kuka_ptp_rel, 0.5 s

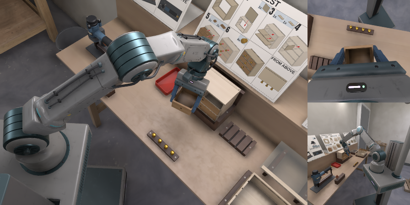R joints 74 50 23 82 -31 81 -13, 270 -468 174, -44 22 -87, 46 89 -1, 79. Torso joints 602. Base. Camera -240 -341 1030, 51 -2 -86, 4 -100 4

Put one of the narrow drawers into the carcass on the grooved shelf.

PTP_REL {A1 -0.61, A2 3.04, A3 0.14, A4 -6.11, A5 4.82, A6 3.77, A7 9.02}
GRIP(70.1)
SET_torso({t1 1.8})
